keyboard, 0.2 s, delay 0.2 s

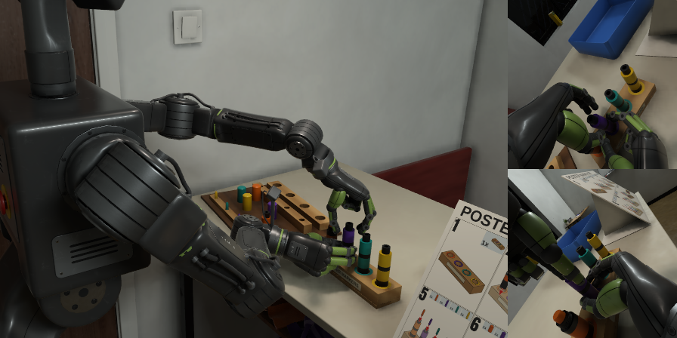R 212 583 1040, 84 27 48, 49 0 -87, 22, tips 16 26 125, 24 64 124, 7 63 124, -10 43 56, -22 41 51. L 214 531 1044, 0 100 -1, -100 0 -6, 37, tips 17 -22 124, 24 -73 125, 6 -74 125, -10 -41 61, -22 -40 56. Base. Camera 1405, 1 36 93, 100 -2 0

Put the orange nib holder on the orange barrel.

R> a10 r3 s6 z12 thumb -1 0 0 ring 0 -2 1 little 0 0 1 L> d7 r18 w33 q2 x1 middle 0 1 0 little 0 0 1
